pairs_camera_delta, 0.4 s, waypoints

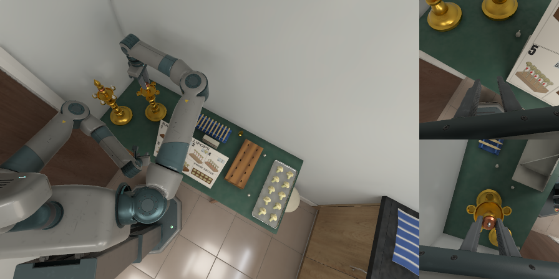R -343 -299 1034, -8 34 94, -29 89 -35, 31. L -399 91 1147, -14 -18 97, 99 -10 13, 39. Base. Camera 1227, 9 -34 -94

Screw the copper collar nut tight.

R: position x=-1 y=-1 z=-1 rotation rx=+0.2 ry=-0.4 rz=+0.2 grip=+15 | L: position x=+0 y=+0 z=+0 rotation rx=+0.0 ry=+0.0 rz=+0.0 | base forward=+0 left=+0 turn_left=+0.0
